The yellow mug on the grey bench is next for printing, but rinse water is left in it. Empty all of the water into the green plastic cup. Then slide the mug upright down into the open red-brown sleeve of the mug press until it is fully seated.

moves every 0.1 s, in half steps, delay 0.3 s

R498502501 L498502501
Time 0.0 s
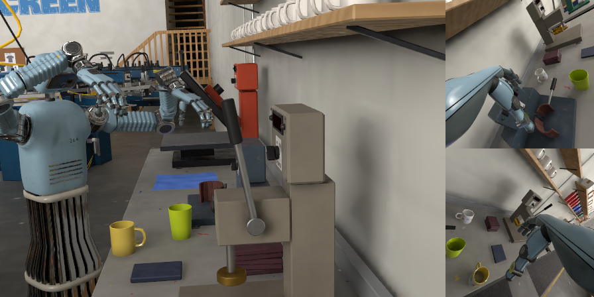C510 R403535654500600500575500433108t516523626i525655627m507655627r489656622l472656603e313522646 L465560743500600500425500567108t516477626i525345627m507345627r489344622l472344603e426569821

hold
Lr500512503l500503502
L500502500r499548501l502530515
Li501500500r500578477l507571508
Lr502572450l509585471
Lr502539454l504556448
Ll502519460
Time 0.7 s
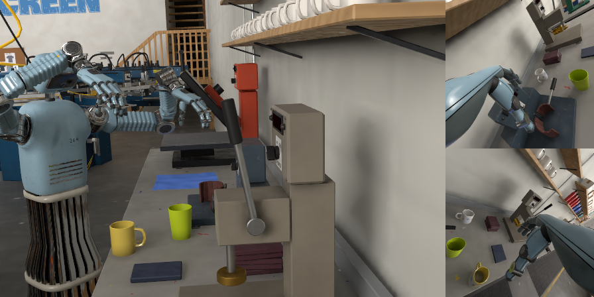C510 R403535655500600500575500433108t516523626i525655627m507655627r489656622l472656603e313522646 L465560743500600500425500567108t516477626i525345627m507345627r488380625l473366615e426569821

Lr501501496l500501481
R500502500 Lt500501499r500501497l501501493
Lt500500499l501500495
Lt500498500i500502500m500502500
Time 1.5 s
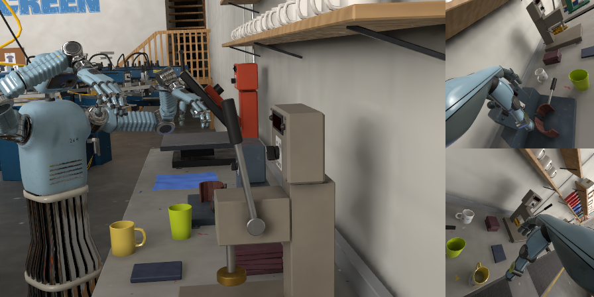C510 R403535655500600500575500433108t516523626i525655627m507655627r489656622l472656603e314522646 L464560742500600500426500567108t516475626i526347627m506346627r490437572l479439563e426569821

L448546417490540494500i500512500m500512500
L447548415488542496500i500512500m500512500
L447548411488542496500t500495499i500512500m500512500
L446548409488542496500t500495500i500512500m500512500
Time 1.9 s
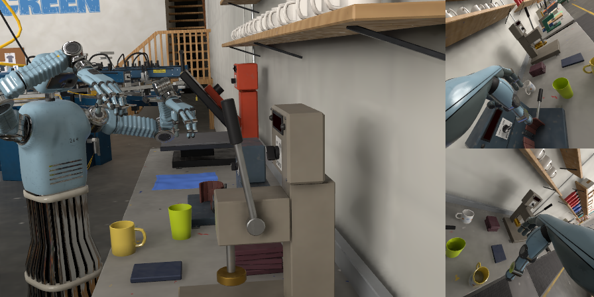C510 R403535654500600500575500433108t516523626i525655627m507655627r489656622l472656603e314522646 L455569726505600494445508583081t516463630i526365627m506364627r490437572l479439563e427577816

L446548409486542497500t500490500i500505500m500505500
L445550412485542498500t500490500i500504500m500505500e487554443
L447550411486542499500t500489499e485550437
L448550410486542499500t500497500i500501500m501500500
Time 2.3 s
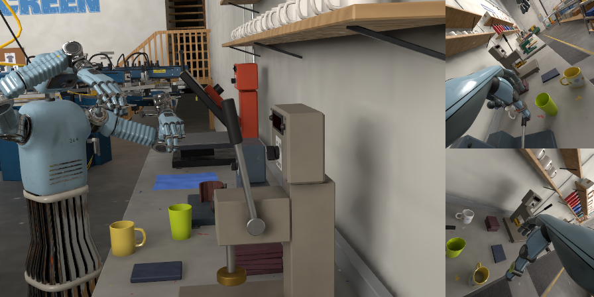C510 R403535654500600500575500433108t516523626i525655627m507655627r489656622l472656603e314522646 L443579706504599485475516595058t516455628i526380627m506380627r490437572l479439563e426588807

L448548410485542502500t500497500i500504500m500503500r500500498l501500499
L448550410485542502500t500495500i500501500m500501500r500499500l501500500
L449550411485540502500i500502500m500503500r500500498l501500499
L450552413488538503500t500500499i500499500m500499500r500500499l501500500
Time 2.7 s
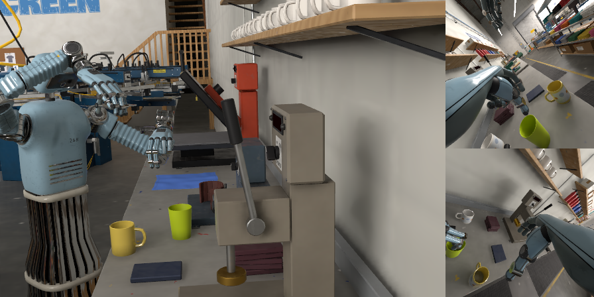C510 R403535654500600500575500433108t516523626i525655627m507655627r489656622l472656603e314521646 L431590685498597474507526596046t516445628i526382627m507382627r490437572l479439563e423599793

L456554419489536504500t500499499r500500501l500500501
L460556429490532503500r500500501
L470560446492524502500t500499500i500499500
L480560463495516503500l501500500
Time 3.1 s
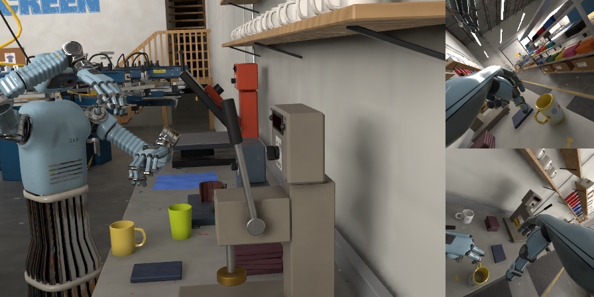C510 R403535654500600500575500433108t516523626i525655627m507655627r489656622l472656603e314521646 L420600665487594467534535587041t516441627i526384627m507383627r491437571l480439562e419604776

L488558479497510502500
L494552490
L498534497
L499514498
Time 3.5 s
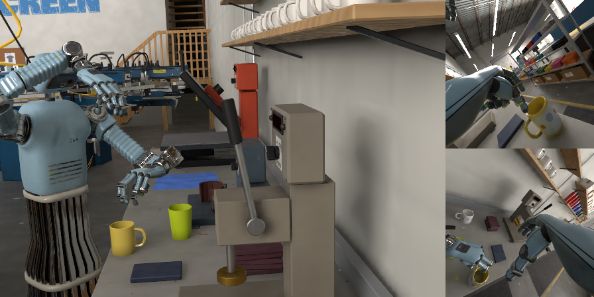C510 R403535654500600500575500433108t516523626i525655627m507655627r489656622l472656603e314521646 L413613654478591466548540578040t516439627i526383627m507383627r491437572l479439563e414606762

L500504500
hold
hold
hold
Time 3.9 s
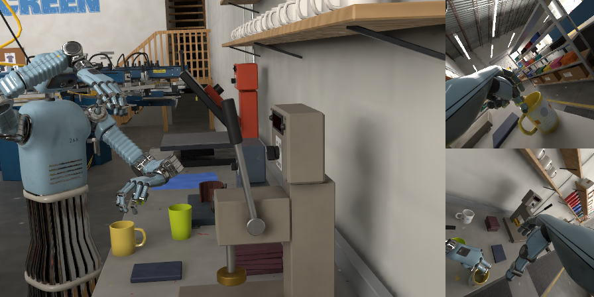C510 R403535654500600500575500433108t516523626i525655627m507655627r489656622l472656603e314521646 L413618653478591465549541577040t516439627i526383627m507383627r491437572l479439563e412608761

hold
L501502502
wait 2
L500516500500502500500t500498500i500502500m500502500
L500530500t500495499i500505500m500505500
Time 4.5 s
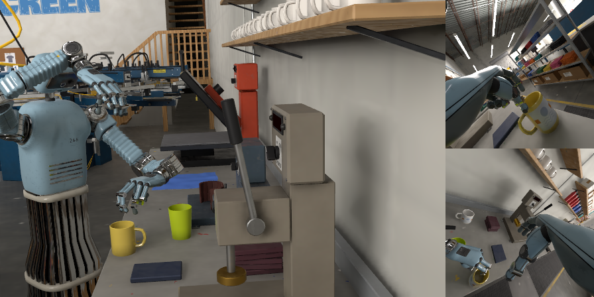C510 R403535654500600500575500433108t516523626i525655627m507655627r489656622l472656603e314521646 L413619654478591465548541577040t516439627i526383627m507383627r491437572l479439563e412608761

L500540500i500505500
L500546500t500496499i500505500m500505500
L500546500t499495502i500505500m500505500
L501540502t500495500i500505500m500505500
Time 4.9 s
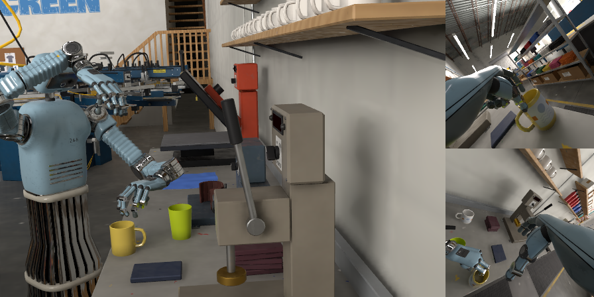C510 R403535654500600500575500433108t516523626i525655627m507655627r489656622l472656603e314521646 L413623654478591466549541577033t516436627i526386627m507386627r491437572l479439563e411608760

L500530500t500494499i500505500m500505500
L500520500i500505500m500505500
L500510500i500505500m500505500
Li500501500m501500500
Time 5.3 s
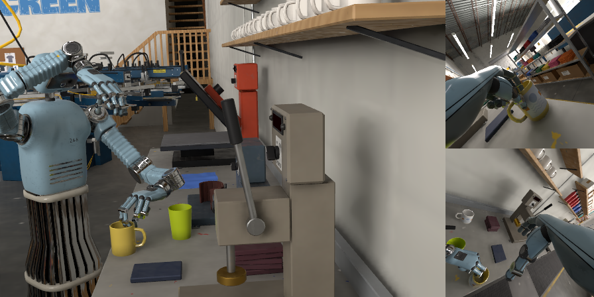C510 R403535654500600500575500433108t516523626i525655627m507655627r489656622l472656603e314521646 L413632654478591466549541577021t516430628i526392627m507392627r491437572l479439563e408611760

L501504502m500499500
hold
Lt500495500
Lt500495500
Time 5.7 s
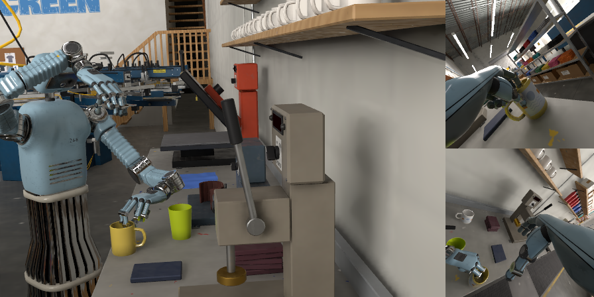C510 R403535654500600500575500433108t516523626i525655627m507655627r489656622l472656603e314521646 L413633653478591466549541577012t517424627i526396628m507395627r491437572l479439563e408611759

Lt500497500
Lt500501500
Lt500498500i500501500
Lt500494498i499503499m500503499r500500498l501500499
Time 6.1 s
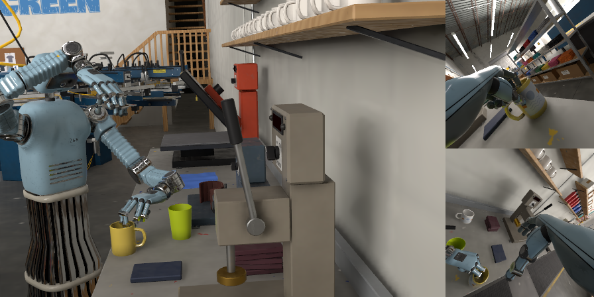C510 R403535654500600500575500433108t516523626i525655627m507655627r489656622l472656603e314521646 L413634654478591466549541577010t517421627i526395628m507394627r491437572l479439563e408611759

Lt500489496i499506498m500506498r500500496l501500497
Lt501487495i499509498m500508498l501500496
Lt501489495m500507498r500500496l501500496
Lt501490495i499508498m499507498r499500496l501500497
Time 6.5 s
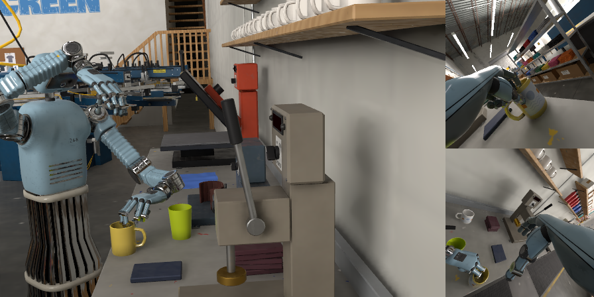C510 R403535654500600500575500433108t516523626i525655627m507655627r489656622l472656603e314521646 L413634654478591466549541577005t517418625i525397627m507396627r491437571l480439562e408611759

L500496500t501490496r499500496l500500497
L500476500498500501500r499500496l500500497
L501454502497500502500r500500496l500500497
L499440503495500503500t502489495r500500496l500500497
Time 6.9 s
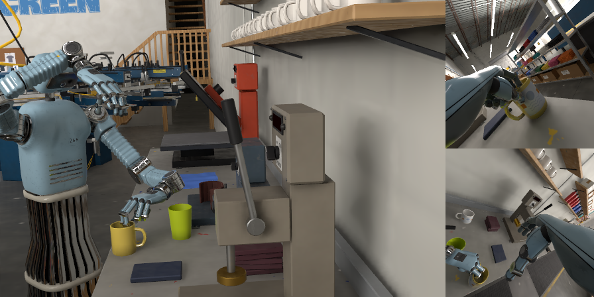C510 R403535654500600500575500433108t516523626i525655627m507655627r489656622l472656603e314521646 L413634654478591466549541577000t516415624i526399627m507398627r491438566l480439557e408611759

L500434504495498503500
L502436508496492500500m500507497r499499498l500499497
L505440513496486500500
L509450523496474500500r499498498
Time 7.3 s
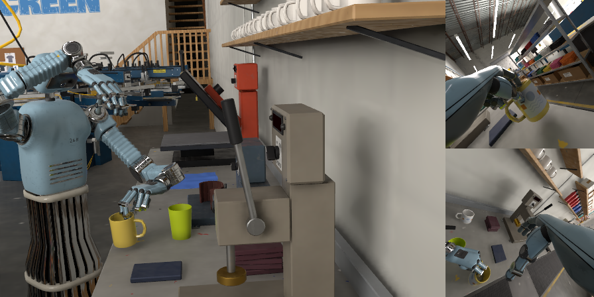C510 R403535654500600500575500433108t516523626i525655627m507655627r489656622l472656603e314521646 L413623654477590464548543576000t516415624i526399627m506398627r491438561l479439553e409610760

L511460531495464499500
L514468538496456498500
L516470542496452498500r500498499
R498502501 L513472541497450495500
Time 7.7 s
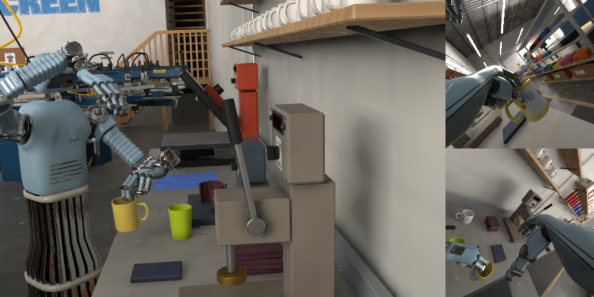C510 R403535654500600500575500433108t516523626i525655627m507655627r489656622l472656603e313521646 L415611657484590459536544582000t516415624i526399627m507398627r490437559l478437551e411611767

L512472539497450495500e461536528
L515472540497448495500e449542505
L516474539499446494500e445540486
L519476540500446493500e445534470
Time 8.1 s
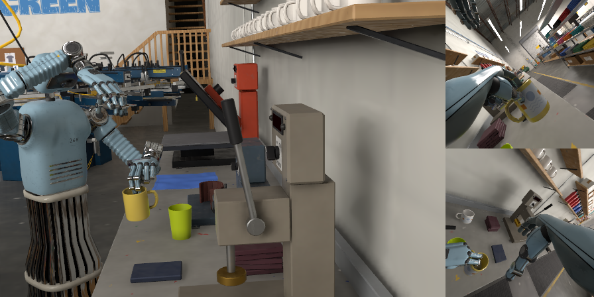C510 R403535654500600500575500434108t516523626i525655627m507655627r489656622l472656603e314522646 L420605666504590456505544590000t516415624i526399627m507398627r490435558l478437551e408617782

L518478538503448493500e446526460
L517486536507448491500e452518454
L517490536509448488500e472506461
L519498535511448487500e503494470
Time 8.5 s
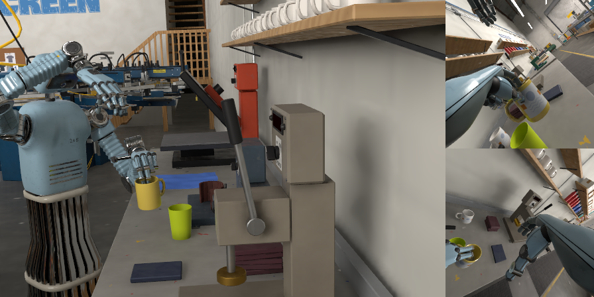C510 R403535654500600500575500433108t516523626i525655627m507655627r489656622l472656603e314522646 L425600675525589461471545584000t516415624i526399627m507398627r490435558l478437551e395626781

L519500533512448486500e522484471
L521504532515450486500e515484459
L523504531518450487500e488492444
L522510529520450490500
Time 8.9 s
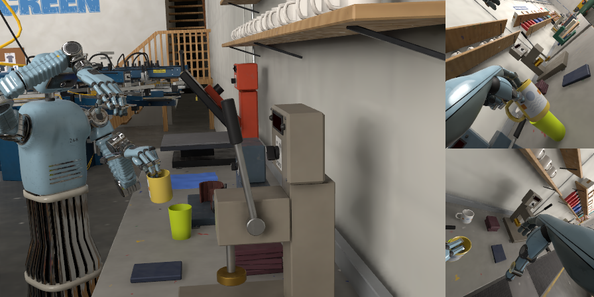C510 R403535654500600500575500433108t516523626i525655627m507655627r489656622l472656603e314522646 L430598684544587480443545569000t516415624i526399627m507398627r490435558l478437551e389629774

L520514525519450493500
L520526518519452493500
L522538513520456495500
L519550505519462496500
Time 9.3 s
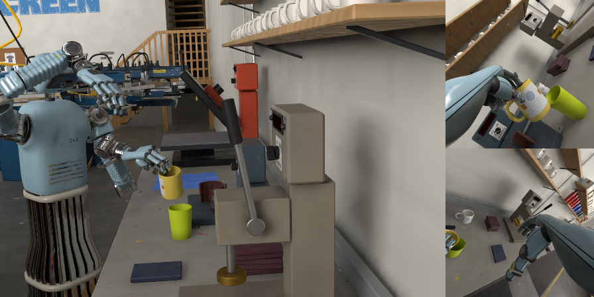C510 R403535654500600500575500433108t516523626i525655627m507655627r489656622l472656603e314521646 L436599693553584509424543549000t516415624i526399627m507398627r490435558l478437551e388627765

L516554500515466498500
L512552497512472500500t502491496i498508498m499508496
L510544497509478499500
L505524497506488499500
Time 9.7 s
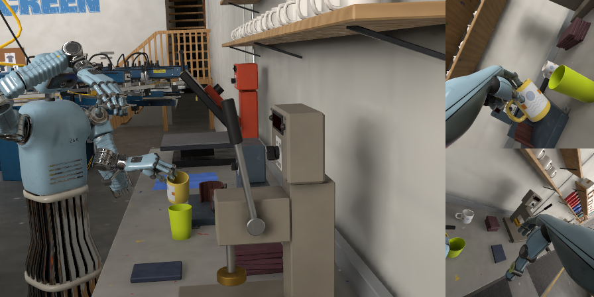C510 R403535654500600500575500433108t516523626i525655627m507655627r489656622l472656603e314521646 L441607697548580537413541527000t516415624i526399627m507398628r490435558l478437551e385625757

L502506499
L498500501
hold
hold
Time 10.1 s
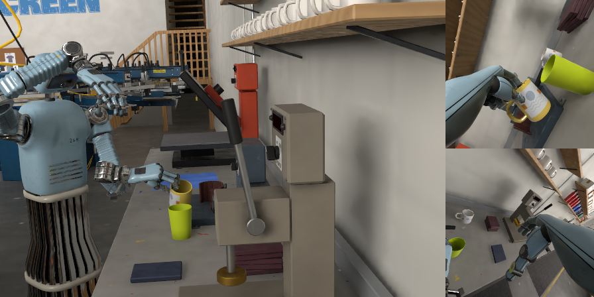C510 R403535654500600500575500433108t516523626i525655627m507655627r489656622l472656603e314521646 L443615696543577547410540517000t516415624i525399627m506398627r490435558l478437551e383623752

hold
hold
L499500498504500500500
L499498487521500499500
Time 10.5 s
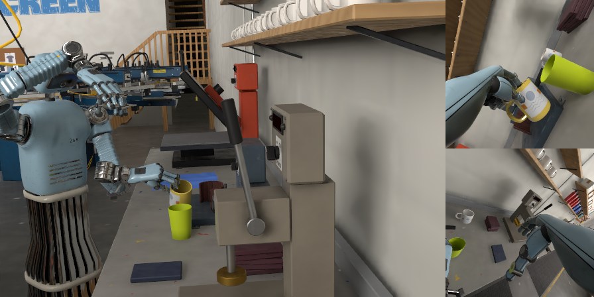C510 R403535654500600500575500433108t516523626i525655627m507655627r489656622l472656603e314521646 L442615696543577547410539517000t516415624i525399627m506398627r490435558l478437551e383623752

L498496473539500500500
L498496469548500502500
L499496470546500503500e516466460
L500496477543502502500e522466466
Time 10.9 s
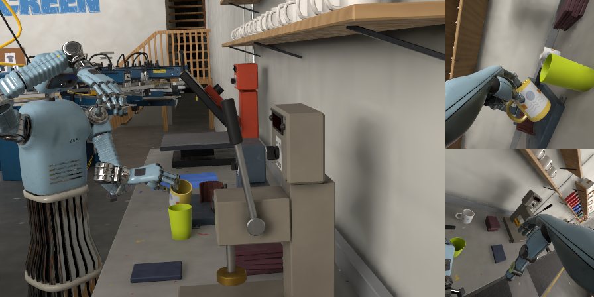C510 R403535655500600500575500433108t516523626i525655627m507655627r489656622l472656603e314522646 L442614695542572555410537521000t516415624i525399627m506398627r490435558l478437551e384622750

L501496483543502502500e519468473
L501498486540500501500e512474477
L498500489536500502500e507480480
L500500493532502502500e511482487
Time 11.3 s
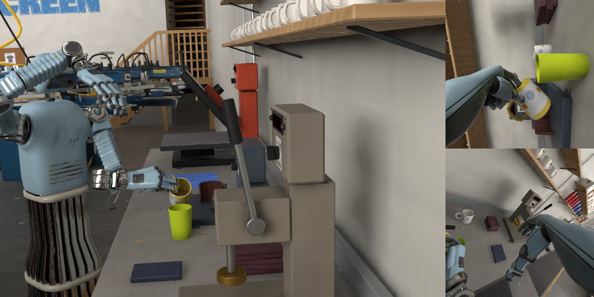C510 R403535654500600500575500433108t516523626i525655627m507655627r489656622l472656603e314522646 L442613690541549577409525533000t516415624i525400627m506398627r490435558l478437551e387615741

L503500493527502502500
L501500495526500501500
L500500493526500501500
L501500495526500501500
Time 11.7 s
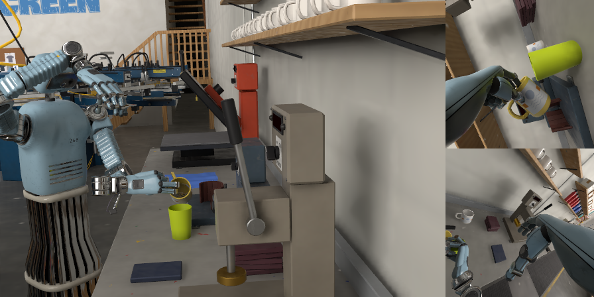C510 R403535654500600500575500433108t516523626i525655627m507655627r489656622l472656603e314522646 L443611688541527587409514538000t516415624i525400627m506398627r490435558l478437551e389610737

L502500496523500500500e511484491
L502500496523500500500m500509495
L504500495524500502500
L501498495526500501500
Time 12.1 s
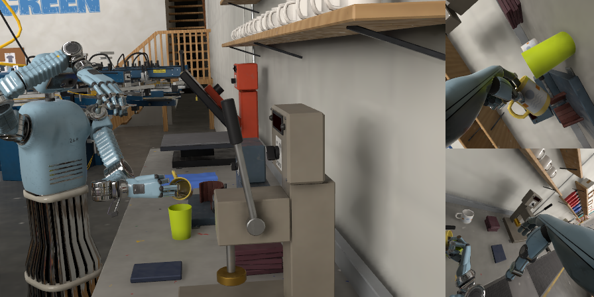C510 R403535654500600500575500433108t516523626i525655627m507655627r489656622l472656603e314522646 L443611687540510591408505540000t516415624i525400627m507398627r490435558l478437551e389607734

L501498495526500501500e508486493
L502498496526502501500
L504498495526500501500
L501500495529500501500e503482489
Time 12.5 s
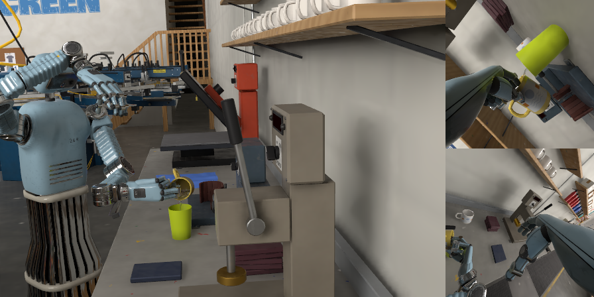C510 R403535654500600500575500433108t516523626i525655627m507655627r489656622l472656603e314522646 L444609686540493591408496540000t517415624i525401626m508398627r490435558l478437551e389605732

L499498491531500500500
L502498492531500500500e506484490
L502500492531500500500
L502498496519500500500
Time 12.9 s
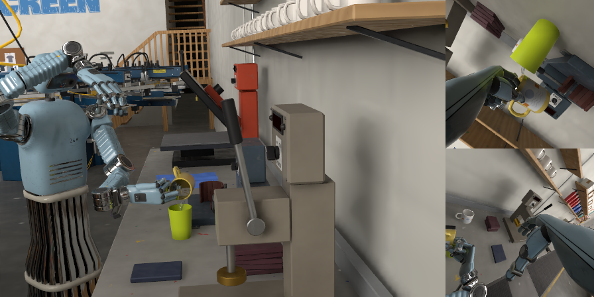C510 R403535654500600500575500433108t516523626i525655627m507655627r489656622l472656603e314522646 L445608684540474588409487538000t517415624i525401626m508398627r490435558l478437551e390602730

L500498500
hold
hold
hold
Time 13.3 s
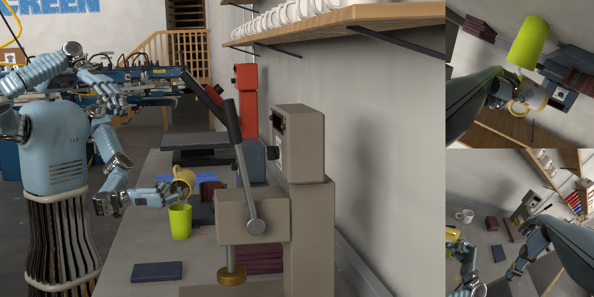C510 R403535654500600500575500433108t516523626i525655627m507655627r489656622l472656603e314522646 L445607683541459582409479535000t517415624i525401626m508398626r490435558l478437551e390600728

hold
hold
hold
hold
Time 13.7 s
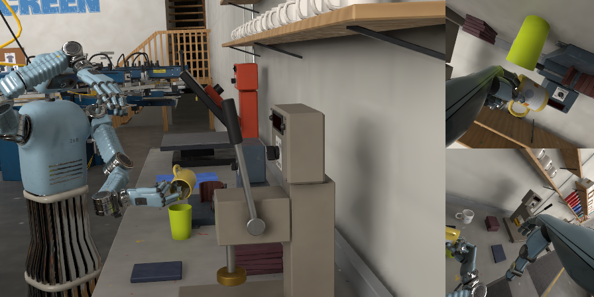C510 R403535654500600500575500433108t516523626i525655627m507655627r489656622l472656603e314522646 L445607683541460582409479535000t517416624i525401626m508398626r490435558l478437551e390600728

hold
hold
hold
hold
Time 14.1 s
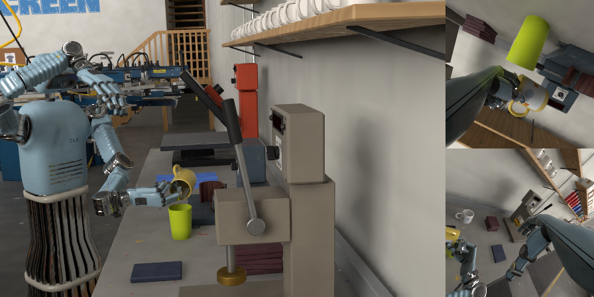C510 R403535654500600500575500433108t516523626i525655627m507655627r489656622l472656603e314522646 L445607683541460582409479535000t517416624i525401626m508398626r490435558l478437551e390600728

hold
hold
hold
hold
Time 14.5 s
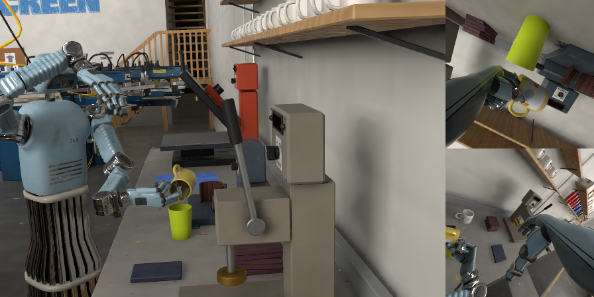C510 R403535654500600500575500433108t516523626i525655627m507655627r489656622l472656603e314522646 L445607683541460582409479535000t517416624i525401626m508398626r490435558l478437551e390600728

hold
hold
hold
hold
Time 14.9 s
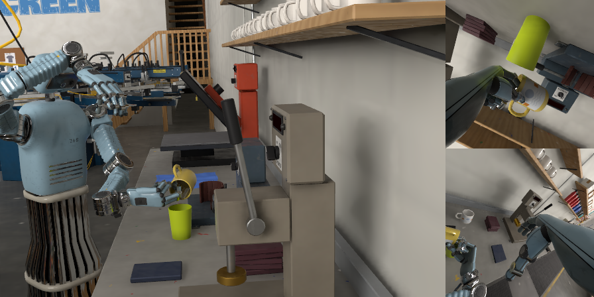C510 R403535654500600500575500433108t516523626i525655627m507655627r489656622l472656603e314522646 L445607683541460582409479535000t517416624i525401626m508398626r490435558l478437551e390600728

Lt501491497i500505499
hold
hold
hold
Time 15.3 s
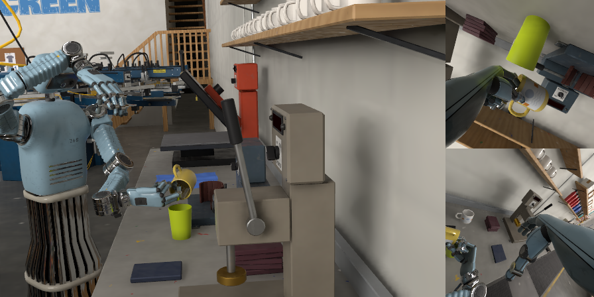C510 R403535654500600500575500433108t516523626i525655627m507655627r489656622l472656603e314522646 L445607683541460582409479535000t517416624i525401626m508398626r490435558l478437551e390600728

hold
hold
L498496504480500498500
L495490508456500496500
